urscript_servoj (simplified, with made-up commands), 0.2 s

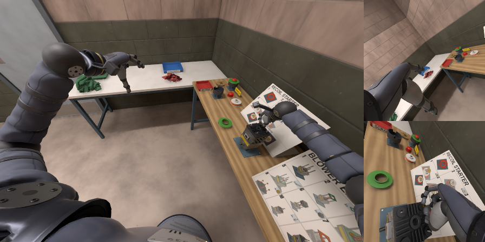R joints 62 36 -62 70 40 -65 47, 708 -292 1033, 0 0 -100, 97 -24 0, 0, tips 10 37 106, 25 54 107, 6 45 69, -10 42 61, -22 41 56. L joints 37 66 -3 128 57 -77 33, 518 330 1325, 47 -4 -88, -88 8 -47, 96, tips 15 13 123, 24 -106 124, 6 -106 126, -10 -40 66, -22 -39 60. Torso joints 844. Base. Camera 127 22 1556, 66 19 -72, 27 -96 0
right: servoj([1.0906, 0.6346, -1.0794, 1.2132, 0.6925, -1.1355, 0.8126])
right: rq_move(255)
right: set_thumb([0.010, 0.037, 0.106])
right: set_index([0.025, 0.054, 0.107])
right: set_middle([0.006, 0.045, 0.069])
right: set_ring([-0.010, 0.042, 0.061])
right: set_little([-0.022, 0.041, 0.056])
left: servoj([0.6373, 1.1513, -0.0459, 2.2333, 0.9876, -1.3400, 0.5771])
left: rq_move(0)
left: set_thumb([0.015, 0.013, 0.123])
left: set_index([0.024, -0.106, 0.124])
left: set_middle([0.006, -0.106, 0.126])
left: set_ring([-0.010, -0.040, 0.066])
left: set_little([-0.022, -0.039, 0.060])
set_torso([0.844])
set_base([0.000, 0.000, 0.0000])

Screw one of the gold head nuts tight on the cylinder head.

right: servoj([1.0908, 0.6334, -1.0797, 1.2113, 0.6927, -1.1351, 0.8121])
right: set_thumb([0.016, 0.041, 0.105])
right: set_index([0.023, 0.049, 0.105])
right: set_middle([0.006, 0.045, 0.068])
right: set_ring([-0.010, 0.042, 0.060])
left: servoj([0.6376, 1.1508, -0.0467, 2.2322, 0.9873, -1.3396, 0.5764])
left: set_ring([-0.010, -0.040, 0.065])
left: set_little([-0.021, -0.039, 0.059])
